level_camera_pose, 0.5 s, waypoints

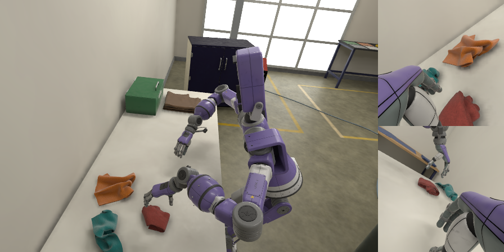R 40 909 1087, -16 94 -30, -44 -34 -83, 36, tips 15 21 124, 21 72 125, 4 72 125, -13 72 122. L -53 874 707, -4 100 1, 100 4 -5, 88, tips 15 4 125, 21 -97 127, 4 -102 125, -13 -102 122. Base. Camera 991, 5 54 84, 100 -9 0
R510727522484594470456466417036t500500500i500500500m500500500r500500500 L487718427496600501600504495088t500500500i500500500m500500500r500500500 B500500500

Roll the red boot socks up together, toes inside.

Ri499500500 L478728427510600500599490495091t500503500i500497499m500501501r500501500
